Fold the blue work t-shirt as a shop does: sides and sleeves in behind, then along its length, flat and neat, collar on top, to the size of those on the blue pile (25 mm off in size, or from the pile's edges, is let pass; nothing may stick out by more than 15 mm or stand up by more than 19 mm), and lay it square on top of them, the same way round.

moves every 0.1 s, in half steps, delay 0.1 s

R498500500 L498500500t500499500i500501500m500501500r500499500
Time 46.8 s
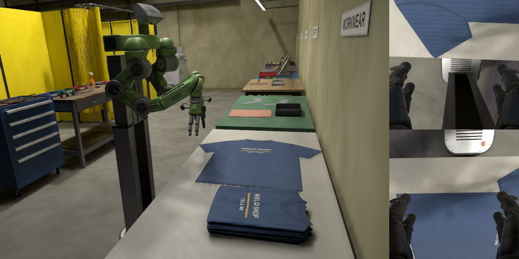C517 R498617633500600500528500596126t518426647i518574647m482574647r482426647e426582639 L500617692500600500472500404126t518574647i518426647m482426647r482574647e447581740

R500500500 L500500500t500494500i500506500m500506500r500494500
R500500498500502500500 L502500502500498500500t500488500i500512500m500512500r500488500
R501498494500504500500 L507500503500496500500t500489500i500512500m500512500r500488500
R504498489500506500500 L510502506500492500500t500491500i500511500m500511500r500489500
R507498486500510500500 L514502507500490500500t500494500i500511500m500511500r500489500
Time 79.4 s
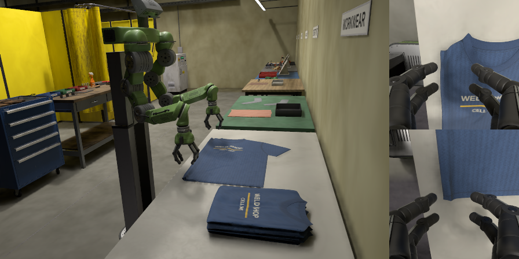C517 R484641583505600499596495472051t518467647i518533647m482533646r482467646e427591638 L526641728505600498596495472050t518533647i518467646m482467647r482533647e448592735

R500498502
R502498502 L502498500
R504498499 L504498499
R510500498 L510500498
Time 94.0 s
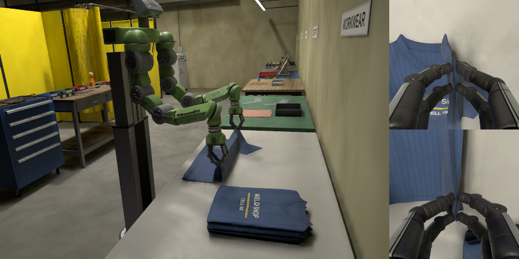C517 R521639574509600498596491473001t518496647i518513647m482512647r482495647e453589620 L563639719508600498596491472002t518510647i518491646m482493646r482510647e483594730

R465464510498500492500 L465464510499500494500i500535478
R465464510499500494500 L467464509499500494500
R465466510499502494500 L467464509498500492500
R467464509499500494500 L468464511498500492500
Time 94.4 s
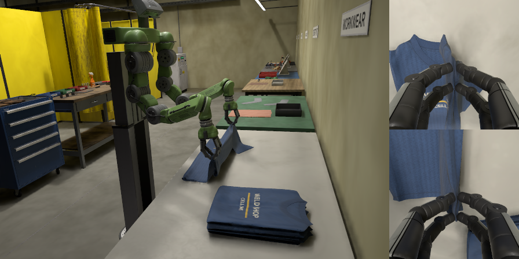C517 R514632576514599496595485473001t518496647i518513647m482512647r482495647e446590624 L556632721514599497595486472002t518510647i518491646m482493646r482510647e475594732

R467464509498500492500 L466464512496500493500
R467464509498500492500e484502510 L465466510497500495500m500534477e464490506
R466466512498500492500e473496518 L467466509499500494500e480492502
R467466509498500492500 L469466509499500494500
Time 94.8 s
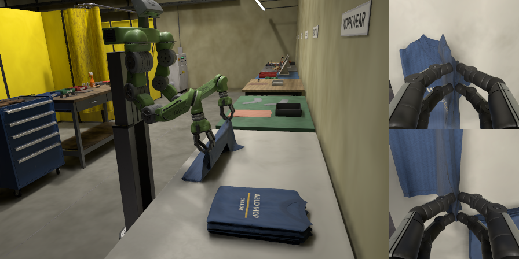C517 R507624578520598495594479473001t518496647i518513647m482512647r482495646e440590628 L549624723519598495594480472002t518510647i518492646m482493646r482510647e467594733

R467468509499500494500 L470468511498500492500
R471468508497500495500 L470468511498500492500
R471468508497500495500 L471468508497500495500
R471468508499500494500 L471470508497500495500
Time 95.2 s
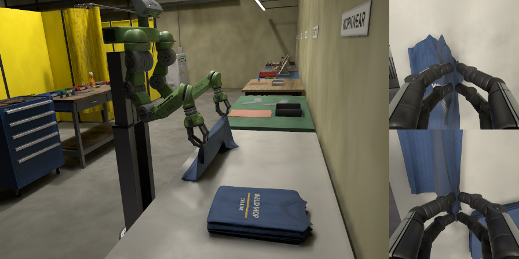C517 R501617580525597493593474473001t518497647i518513647m482512647r482495646e434589632 L543617725525597494593474473002t518510647i518492646m482493646r482510647e460594734

R473470508499500494500 L473470508499500494500
R475472508499500496500 L475470508499500496500
R477472505499500496500e495496505 L477472507499500496500e478484501
R479474505499500496500 L479474507499500496500
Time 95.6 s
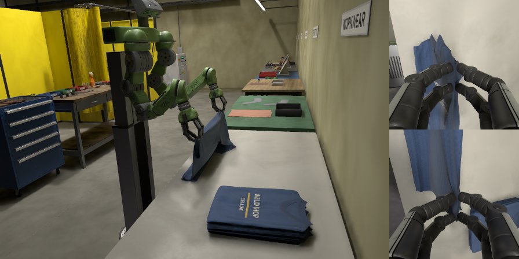C517 R496611581529595492592470474001t518497647i518514647m482512647r482495646e430588635 L538611726528596492592471473002t518510647i518492646m482493646r482510647e455592734

R481476506499500496500 L481476506499500496500
R481478506499500496500 L481478506499500496500
R482480504 L483480506499500496500
R484480503500500498500 L485482505e496502499
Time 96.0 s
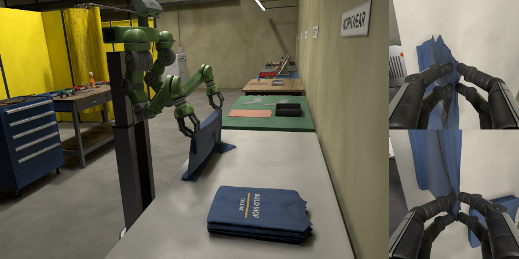C517 R492606582532594491591467474001t518497647i518514647m482512647r482495646e428587637 L534606727531595491591468473002t518510647i518492646m482493646r482510647e451590734

R486484503500500498500e492490510 L489482505500500498500e502506500
R489486505500500498500e493494508 L491486504498500498500
R491488504500500498500r500533477 L490490502
R492492502 L492492502500500498500
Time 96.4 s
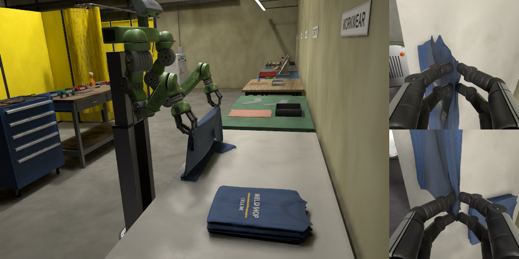C517 R489602583533594491590465474001t518497647i518514647m482512647r482495646e427586638 L532602728533594491590466474002t518510647i518492646m482493646r482510647e450590734

R494494501 L494494501
R496496501 L497496503
hold
L498498500
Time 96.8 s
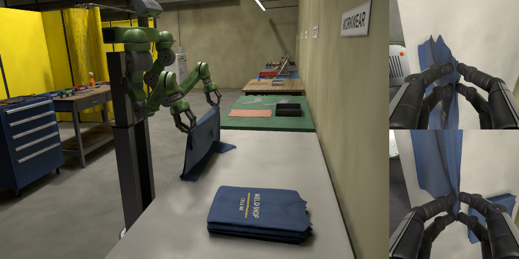C517 R488601583534594491590465474001t518497647i518514647m482512647r482495646e427585639 L531601728534594491590465474002t518510647i518492646m482493646r482510647e449590734

hold
hold
hold
hold
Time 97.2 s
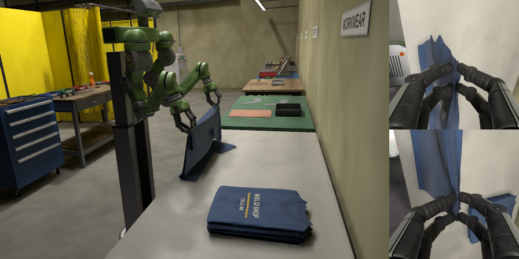C517 R488601583534594491590465474001t518497647i518514647m482512647r482495646e427585639 L531601728533594491590465474002t518510647i518492646m482493646r482510647e449590734

hold
R500500500
hold
hold
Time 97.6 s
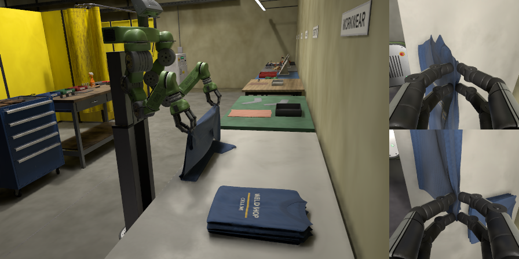C517 R488601583534594491590465474001t518497647i518514647m482512647r482495646e427585639 L531601728533594491590465474002t518510647i518492646m482493646r482510647e449590734

hold
hold
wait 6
Re505512495
Re508518490
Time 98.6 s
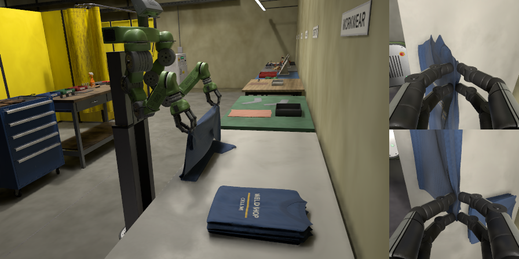C517 R489601583534594491590465474001t518497647i518514647m482512647r482495646e427585639 L531601728533594491590465474002t518510647i518492646m482493646r482510647e449590734

R496500499 L497500503
R494500499 L495500503
R490502502 L491502504
R498498500 L498498500
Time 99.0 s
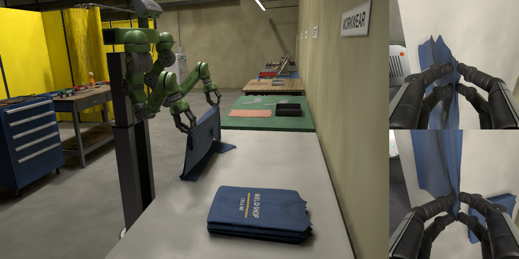C517 R488602583534594491590465474001t518497647i518514647m482512647r482495646e428588638 L530601728533594491590465474002t518510647i518492646m482493646r482510647e449590734

hold
hold
hold
L498500502
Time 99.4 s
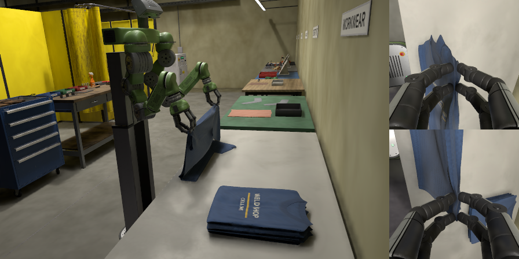C517 R488602583534594491590465474001t518497647i518514647m482512647r482495646e428588637 L530601728533594491590465474002t518510647i518492646m482493646r482510647e449590734

hold
hold
hold
hold
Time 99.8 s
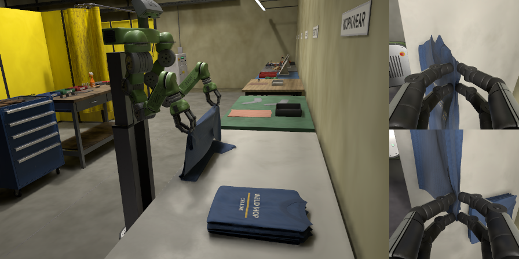C517 R488602583534594491590465474001t518497647i518514647m482512647r482495646e428588637 L530601728533594491590465474002t518510647i518492646m482493646r482510647e449590734

hold
hold
hold
hold
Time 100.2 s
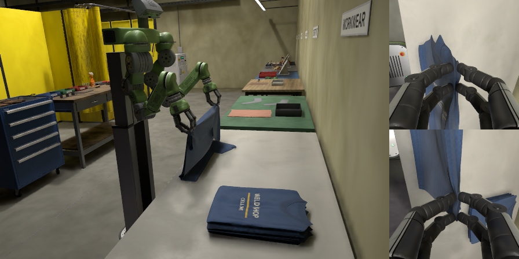C517 R488602583534594491590465474001t518497647i518514647m482512647r482495646e428588637 L530601728533594491590465474002t518510647i518492646m482493646r482510647e449590734

hold
hold
hold
hold
Le504506501
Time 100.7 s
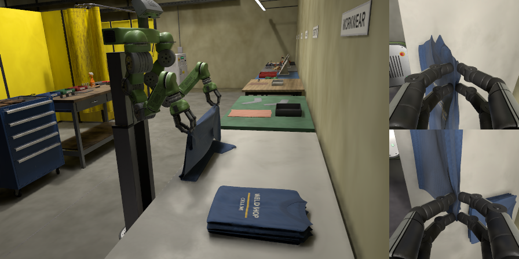C517 R488602583534594491590465474001t518497647i518514647m482512647r482495646e428588637 L530601728533594491590465474002t518510647i518492646m482493646r482510647e449590734

hold
hold
hold
hold
B496500500
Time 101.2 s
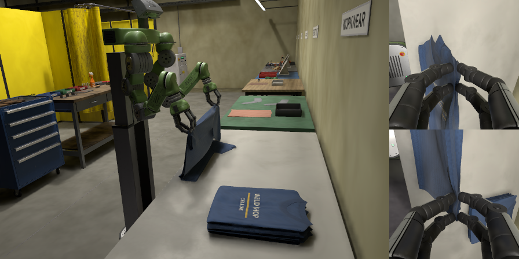C517 R488602583534594491590465474001t518497647i518514647m482512647r482495646e428588637 L530601728533594491590465474002t518510647i518492646m482493646r482510647e450591734

B485500500
B473500500
B469500501
B476500501
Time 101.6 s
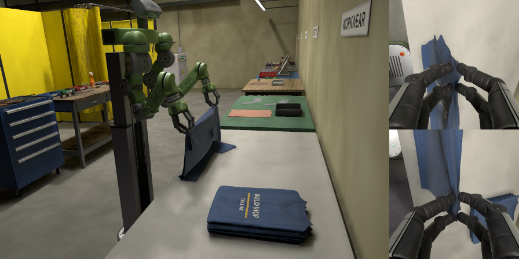C517 R484602584533594491590466474001t518497647i518514647m482512647r482495646e422588639 L527602730533594491590466473002t518510647i518492646m482493646r482510647e444591736

hold
hold
hold
hold
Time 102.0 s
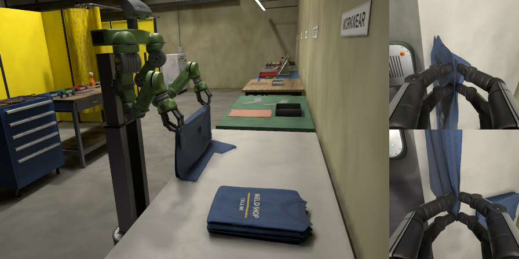C517 R474601587535593490590464474001t518497647i518514647m482512647r482495646e416588641 L516600733534593490590464474002t518510647i518492646m482493646r482510647e438591738

hold
hold
hold
hold
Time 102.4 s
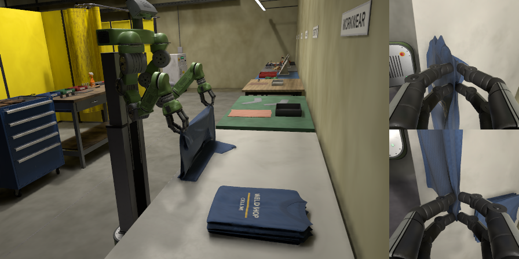C517 R478602586533594491590465474001t518497647i518514647m482512647r482495646e417588641 L520602732533594491590466474002t518510647i518492646m482493646r482510647e439591737

hold
hold
hold
hold
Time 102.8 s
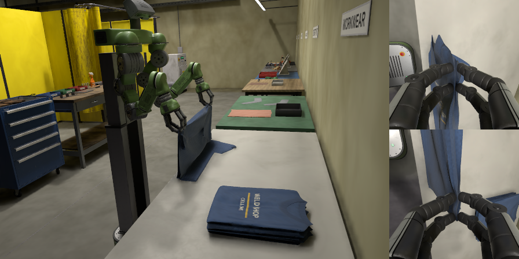C517 R477601586534594491590465474001t518497647i518514647m482512647r482495646e417588641 L519601732534594491590465474002t518510647i518492646m482493646r482510647e438591738

hold
hold
hold
hold
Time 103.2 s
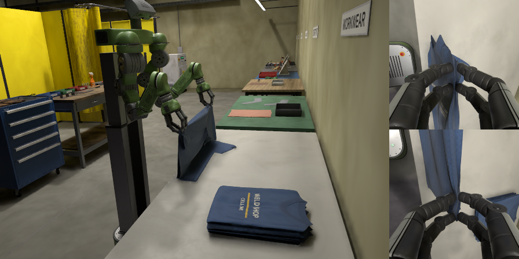C517 R477602586534594491590465474001t518497647i518514647m482512647r482495646e417588641 L519601732533594491590465474002t518510647i518492646m482493646r482510647e439591737

hold
hold
hold
hold
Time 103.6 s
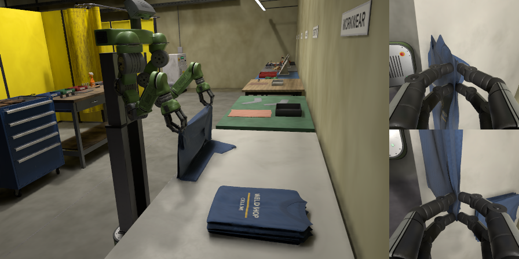C517 R477602586534594491590465474001t518497647i518514647m482512647r482495646e417588641 L519601732533594491590465474002t518510647i518492646m482493646r482510647e438591737

hold
hold
hold
hold
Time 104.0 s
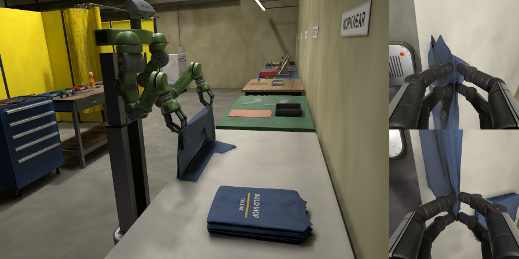C517 R477602586534594491590465474001t518497647i518514647m482512647r482495646e417588641 L519601732533594491590465474002t518510647i518492646m482493646r482510647e439591737

hold
hold
hold
hold
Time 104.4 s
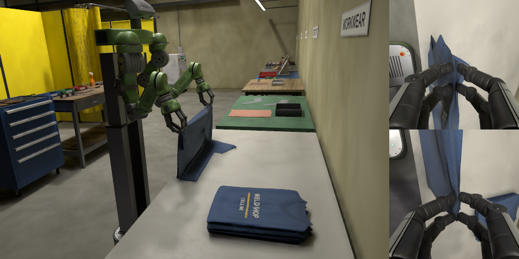C517 R477602586534594491590465474001t518497647i518514647m482512647r482495646e417588641 L519601732533594491590465474002t518510647i518492646m482493646r482510647e439591737

hold
hold
hold
hold
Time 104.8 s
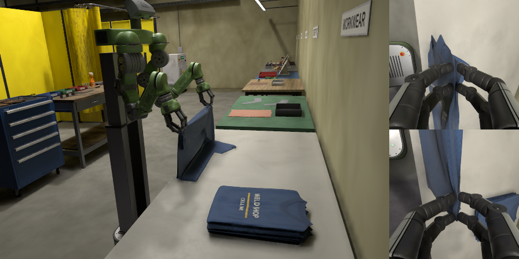C517 R477602586534594491590465474001t518497647i518514647m482512647r482495646e417588641 L519601732533594491590465474002t518510647i518492646m482493646r482510647e439591737

hold
hold
hold
hold
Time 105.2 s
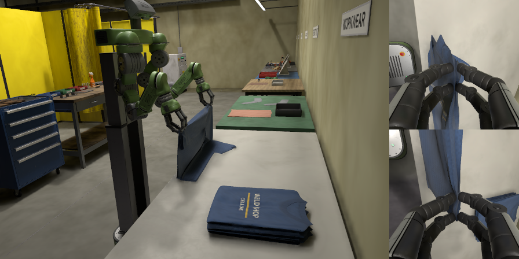C517 R477602586534594491590465474001t518497647i518514647m482512647r482495646e417588641 L519601732533594491590465474002t518510647i518492646m482493646r482510647e439591737

R498506500e500506500 L498506500e500506500
R498518500e500520500 L498518500e500520500
R498528500e500530500 L498528500e500530500
R498528500e500530500 L498528502e500528500
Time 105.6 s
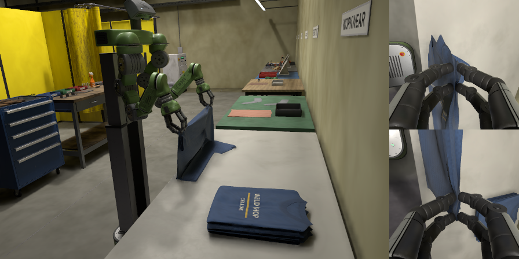C517 R477603586534594491590465474001t518497647i518514647m482512647r482495646e417590641 L519603732533594491590465474002t518510647i518492646m482493646r482510647e438593737

R498516500 L498516502e500516500
hold
L498498500
hold
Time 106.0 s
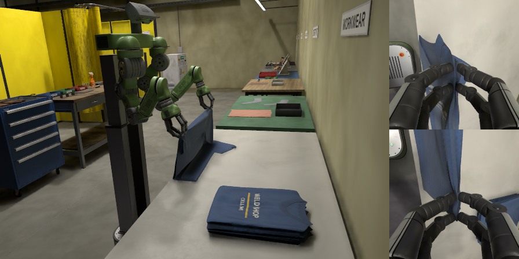C517 R477607586534594491590465474001t518497647i518514647m482512647r482495646e417594641 L519607732533594491590465474002t518510647i518492646m482493646r482510647e438597737

hold
hold
R500500500 L500500500
R504500499 L504502499
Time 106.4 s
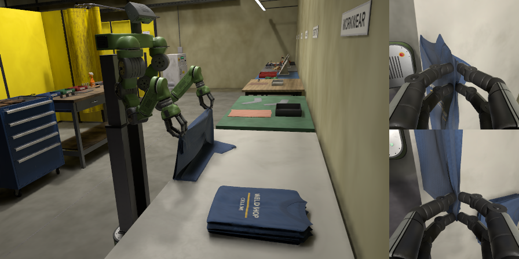C517 R477607586534594491590465474001t518497647i518514647m482512647r482495646e417594641 L519607732533594491590465474002t518510647i518492646m482493646r482510647e438597737

R508502498e500498500 L508504498
R510504498e500496500 L512504497e506500501
R514506497 L515506495e508498500
R518506496 L519510494e512500499
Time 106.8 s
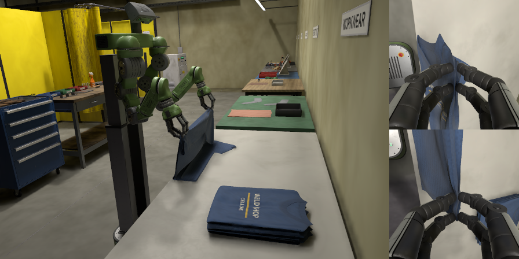C517 R479608586534594491590465474001t518497647i518514647m482512647r482495646e417593640 L521608731533594491590465474002t518510647i518492646m482493646r482510647e440597738

R520510496 L521512493e512500499
R523514493 L523512493e515500501
R525516492500500502500 L525514492498500500500
R527518492501500504500 L527518492500500502500
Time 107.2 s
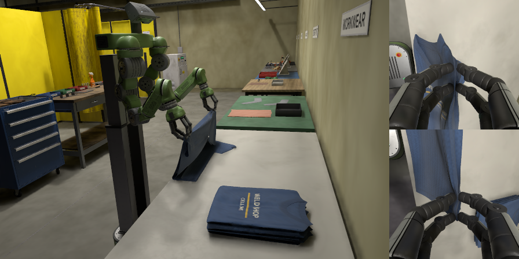C517 R483610585534594491590465474001t518497647i518514647m482512647r482495646e419595638 L526610730533594491590466474002t518510647i518492646m482493646r482510647e442597737

R529518492501500504500 L529520494501500504500
R529520492501500504500 L529520494501500504500
R527520492501500504500 L527520492501500504500
R525520494501500504500 L525520492501500504500
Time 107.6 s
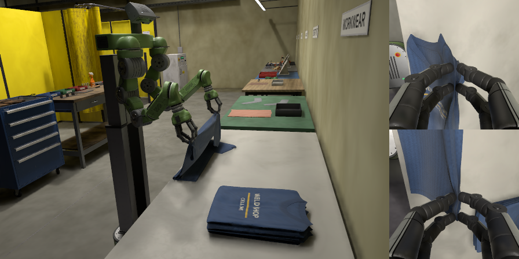C517 R490615583530595492591468474001t518497647i518514647m482512647r482495646e424596634 L532615728530595491591468474002t518510647i518492646m482493646r482510647e449598737

R525520492501500504500 L525520494501500504500
R523520493501500504500 L523520495501500504500
R521520493501500504500 L521520493501500504500
R520520496 L519520494
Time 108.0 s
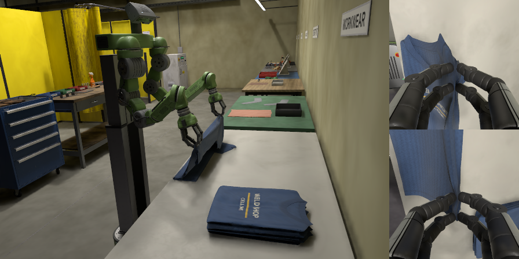C517 R495619581527596493592472474001t518497647i518514647m482512647r482495646e428597631 L538620726527596492592472473002t518510647i518492646m482493646r482510647e455598737

R518516496500500502500 L518516496500500502500
R516512497500500502500 L516514497
R512512497500500502500 L512510497502500502500
R508510498500500502500 L508510498
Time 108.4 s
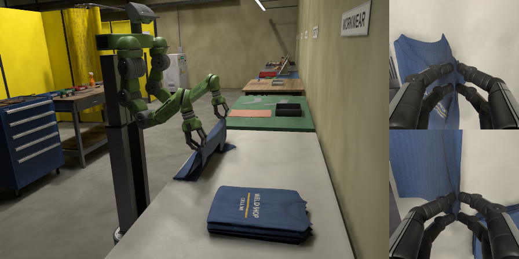C517 R500623580525597493593474473001t518497647i518514647m482512647r482495646e431597629 L542624725524597492593474473002t518510647i518492646m482493646r482510647e458599736

R504506499 L504506499
R502502500 L502502502
R500500500 L500500502500500500500
hold
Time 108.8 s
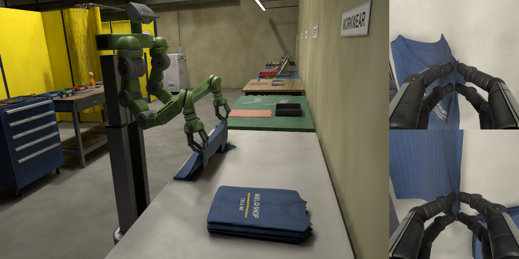C517 R501625580524597494593476473001t518497647i518514647m482512647r482495646e432597628 L543625725524597493593475473002t518510647i518492646m482493646r482510647e460599736

hold
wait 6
R498500500 L500500500
R500502500 L500502500
R504504499500500502500 L502504500500500502500
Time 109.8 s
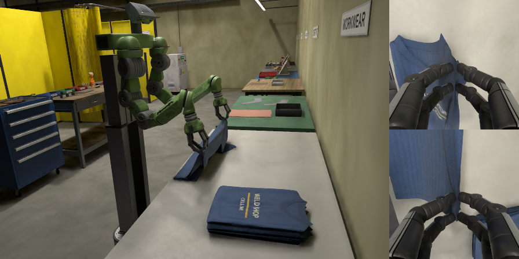C517 R501626580524597494593475473001t518497647i518514647m482512647r482495646e433598628 L544626725524597493593475473002t518510647i518492646m482493646r482510647e460599736

R506506499 L506506499
R508508498500500502500 L508508498
R510510498 L510510498500500502500
R511512495498502502500 L512514497
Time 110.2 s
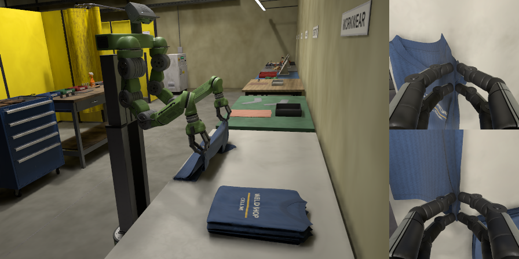C517 R503627579522597494594477473001t518497647i518514647m482512647r482495646e434598627 L545627724522597494593477473002t518510647i518492646m482493646r482510647e461599736

R513516495499500504500 L514516497500500502500
R513518495501500504500 L516518497501500504500
R517520494501500504500 L517520494
R520524496501500504500 L519522494501500504500
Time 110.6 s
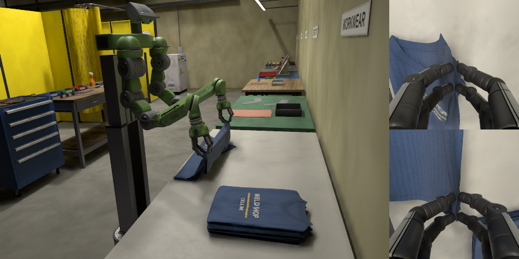C517 R506631578519598494594480473001t518497647i518513647m482512647r482495646e437598626 L549631723519598494594480473002t518510647i518492646m482493646r482510647e465599735

R521524495501500504500 L521524493501500504500
R521524493501500504500 L523526495501498504500
R523526493501500504500 L523526495501500504500
R523528493501500504500 L523526493501500504500
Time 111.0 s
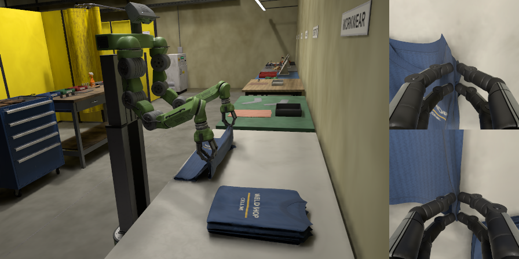C517 R511637576516599495595483473001t518497647i518513647m482512647r482495646e441598624 L554637722516599495595483473002t518510647i518492646m482493646r482510647e470599734

R525528492501500504500 L523528493501500504500
R525530492501500504500 L525530494501500504500
R525530494501500506500 L525532494501500504500
R525530494501500506500 L525532494501500504500
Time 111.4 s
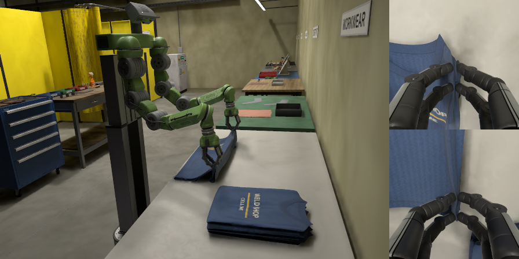C517 R517644575512599496595487473001t518496647i518513647m482512647r482495646e446597621 L559644720512599496595487473002t518510647i518492646m482493646r482510647e476599733

R525530492501500504500 L525530492501500506500
R525530492501500504500 L527528492
R525528492501500504500 L527528492503500503500
R525526492501500504500 L525528494503500503500
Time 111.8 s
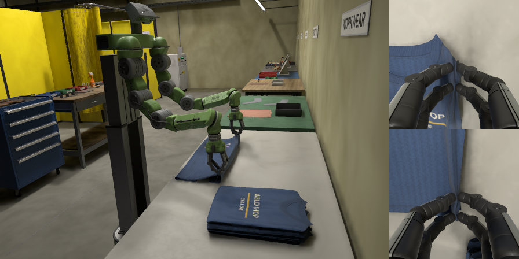C517 R522651573508600497596492472001t518496647i518513647m482512647r482495646e452595618 L565651718508600497596491473002t518510647i518492646m482493646r482510647e483597732

R523526493501500504500 L525526492501500504500
R523524493501500504500 L523524495501500504500
R523522495501500506500 L523522495501500506500
R523518495501500506500 L521518495501500506500
